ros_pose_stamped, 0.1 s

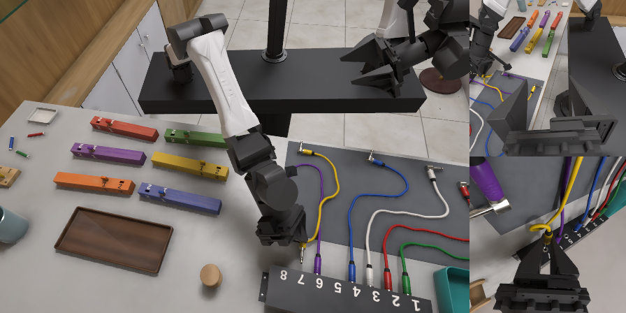R 571 41 38, 60 42 -68, 15 78 61, 13. L 236 152 227, 12 -86 -50, -99 -15 3, 75. Camera 740 -67 641, -54 -7 -84, -4 100 -6
right_pose: {position: {x: 0.5707, y: 0.0409, z: 0.0380}, orientation: {x: 0.170, y: 0.900, z: 0.286, w: 0.281}}
right_gripper: {position: 0.0125}
left_pose: {position: {x: 0.2361, y: 0.1516, z: 0.2267}, orientation: {x: 0.662, y: -0.560, z: 0.370, w: 0.334}}
left_gripper: {position: 0.0750}

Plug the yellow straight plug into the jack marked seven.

right_pose: {position: {x: 0.5792, y: 0.0400, z: 0.0378}, orientation: {x: 0.172, y: 0.901, z: 0.285, w: 0.278}}
right_gripper: {position: 0.0025}
